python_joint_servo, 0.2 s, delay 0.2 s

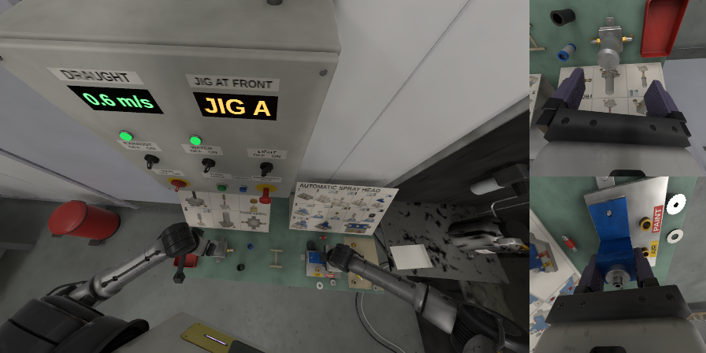R joints 42 45 -102 99 42 -56 -30, 319 -237 77, 0 0 -100, -97 -24 0, 46. L joints -25 40 -18 141 26 -99 41, 195 264 245, 0 0 -100, 0 100 0, 94. Torso joints 517. Base. Camera 218 20 939, 41 14 -90, 32 -95 0
right.servo_j([0.739, 0.782, -1.783, 1.726, 0.728, -0.974, -0.531])
right.gripper.move(0.046)
left.servo_j([-0.443, 0.703, -0.313, 2.459, 0.445, -1.734, 0.721])
left.gripper.move(0.094)
torso.move(0.517)
base.move(0.000, 0.000, 0.000)

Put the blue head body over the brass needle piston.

right.servo_j([0.728, 0.770, -1.783, 1.698, 0.724, -0.959, -0.535])
right.gripper.move(0.034)
